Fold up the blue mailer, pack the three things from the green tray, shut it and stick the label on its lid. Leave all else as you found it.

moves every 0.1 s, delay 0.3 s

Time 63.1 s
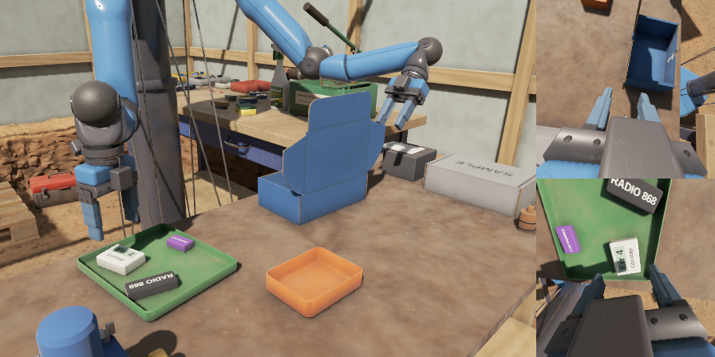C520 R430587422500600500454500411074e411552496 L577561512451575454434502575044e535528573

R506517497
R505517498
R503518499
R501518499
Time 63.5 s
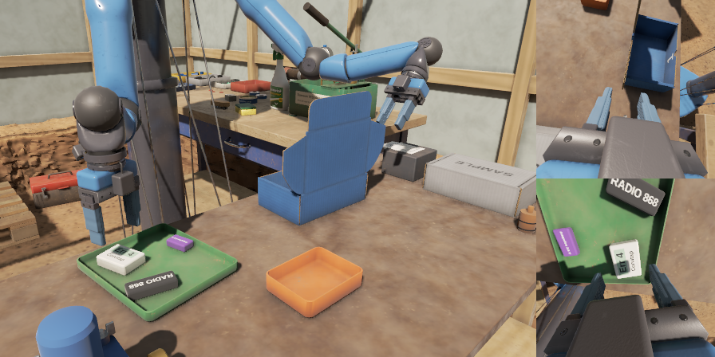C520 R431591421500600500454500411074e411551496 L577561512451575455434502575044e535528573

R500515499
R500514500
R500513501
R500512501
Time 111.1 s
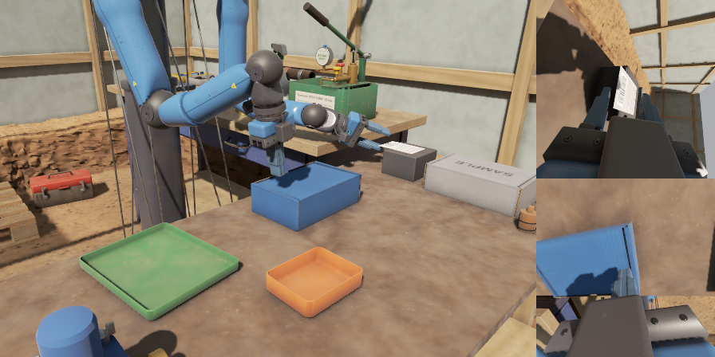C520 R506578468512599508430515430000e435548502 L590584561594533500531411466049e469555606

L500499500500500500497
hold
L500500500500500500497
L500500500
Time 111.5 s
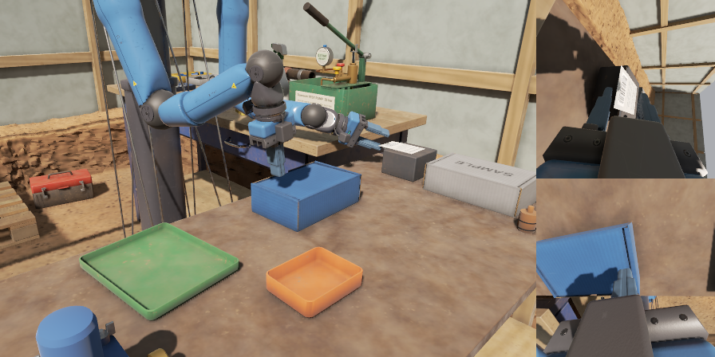C520 R506578468512599508430515430000e435548502 L590585561594533500531411466041e469555606

L500500500500500500497
hold
L500500500500500500497
hold
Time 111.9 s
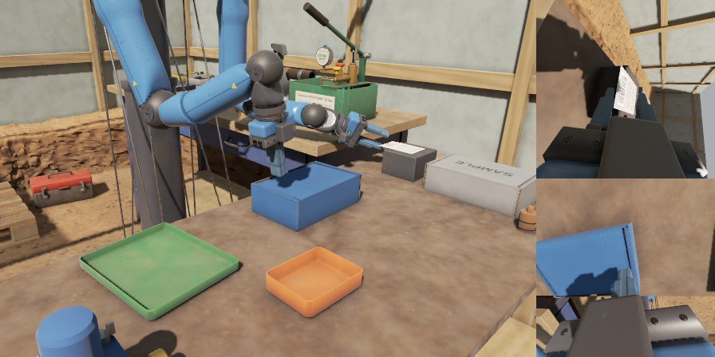C520 R506578468512599508430515430000e435548502 L590585561594533500531411466038e469555606

L500499500500500500497
hold
L500500501500500500497
hold
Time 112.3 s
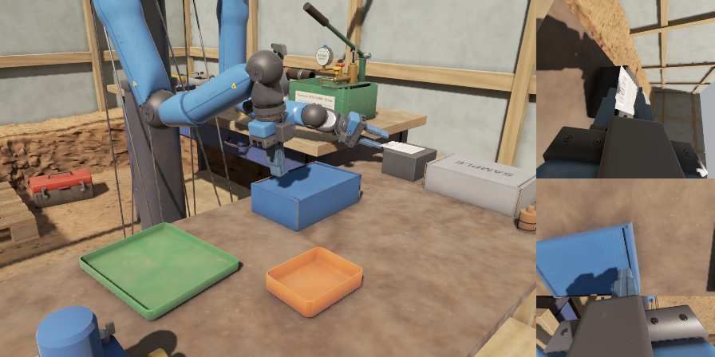C520 R506578468512599508430515430000e435548502 L590585561594533500531411466032e469555606

L499500500500500500497
hold
L500499500500500500497
hold
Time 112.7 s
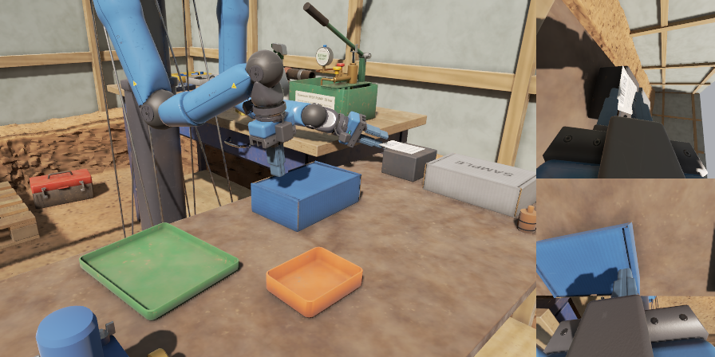C520 R506578468512599508430515430000e435548502 L590585561594533500531411466023e469555606

L500500500500500500497
hold
L500500500500500500497
hold
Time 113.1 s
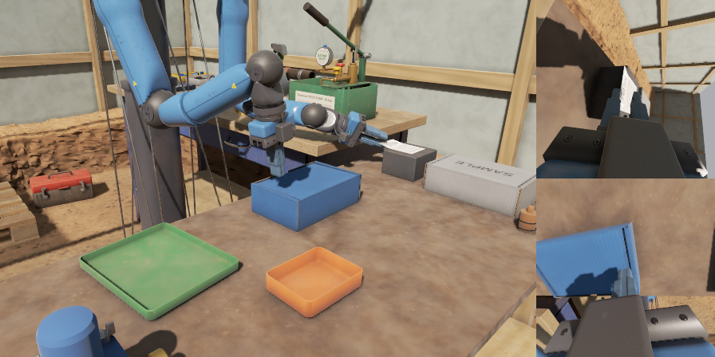C520 R506578468512599508430515430000e435548502 L590584561594533500531411466017e469555606

L500499500500500500497
hold
L500500500500500499497
hold
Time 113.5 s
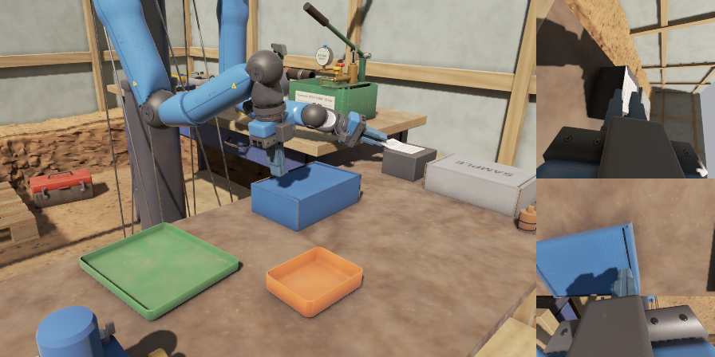C520 R506578468512599508430515430000e435548502 L590585561594533500531411466011e469555606

L500500500500500500497
hold
hold
hold
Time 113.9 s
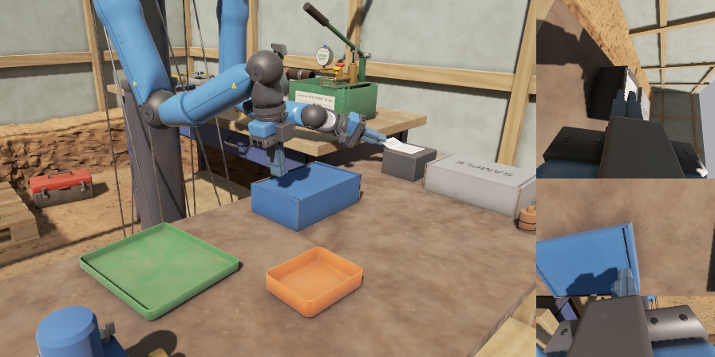C520 R506578468512599508430515430000e435548502 L590584561595532500530411466001e469555606

L499497501
L499492501
L499487500
L499482501
L499477500
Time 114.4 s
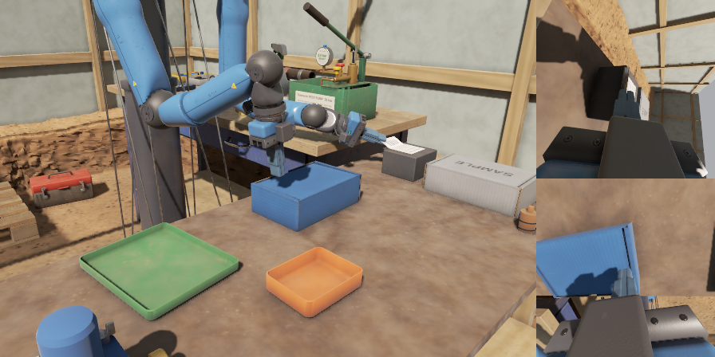C520 R506578468512599509430515430000e435548502 L590584561595532500530411466000e469555606

L500472500
L498464497
L495458494
L487465485499505500500
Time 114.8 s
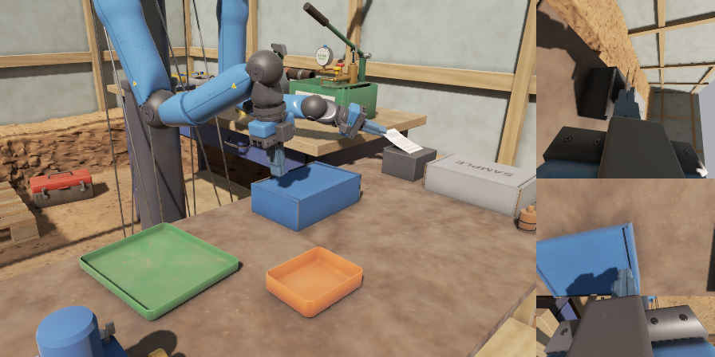C520 R506578468512599508430515430000e435548502 L590577561595532500531411466000e468554606

L478477476499511500500
L471489470499518500500
L467496466498524500500
L465500463498528500500
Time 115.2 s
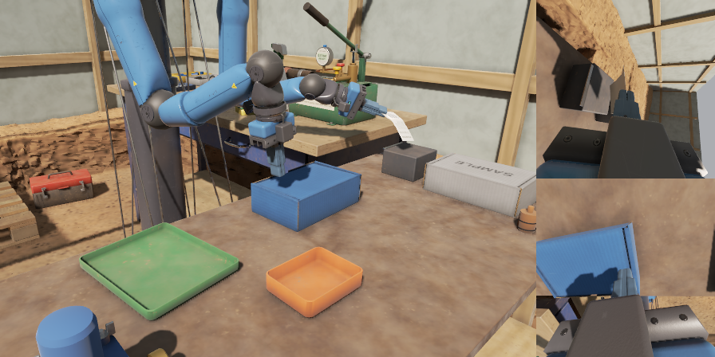C520 R506578468512599509430515430000e435548502 L587561557594533497530411465000e468554607

L465500462498528500500
L465500463498528500500
L465501463498528500500
L465500463497528500500
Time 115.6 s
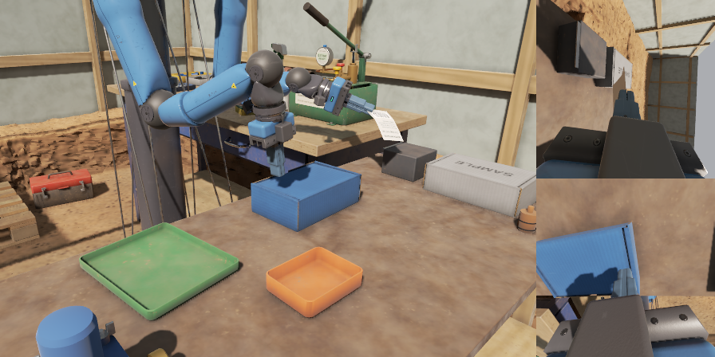C520 R506578468512599509430515430000e435548502 L575558545590533471520410460000e461553613

L465500462497528500500
L465502462498528500500
L465506463498528500500
L466510463498528500500
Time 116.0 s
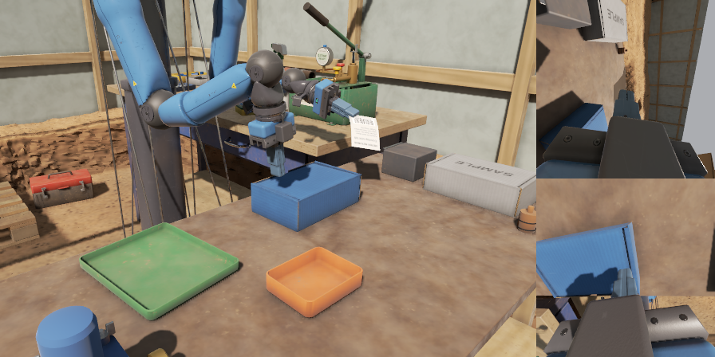C520 R506578468512599508430515430000e435548502 L560558528570532436503409458000e457552616

L467512464497528500500
L470514468498526500500
L474515473499521500500
L480513479499512501500
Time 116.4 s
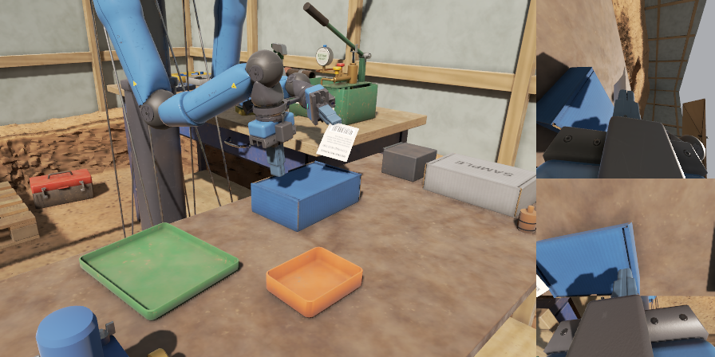C520 R506578468512599508430515430000e435548502 L543560510534529410484408464000e462553613

L486509485
L492505493500501500500
L497502498
hold
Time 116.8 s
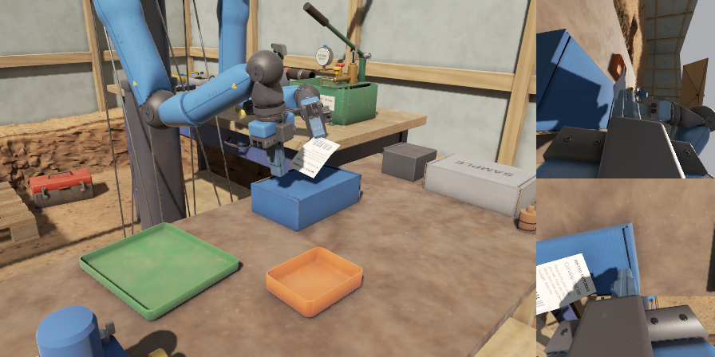C520 R506578468512599508430515430000e435548502 L532566498506526404474407473000e469554607

hold
hold
hold
L499505501
